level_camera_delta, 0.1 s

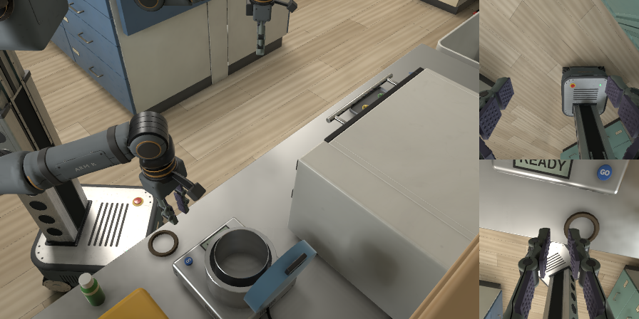R -130 733 500, 10 99 0, -61 6 -79, 22. L 68 724 1120, 0 100 0, -4 0 -100, 106. Camera 844, 0 75 66, 100 -1 0

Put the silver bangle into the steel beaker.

R469540514502500500500 L500500500500500500500
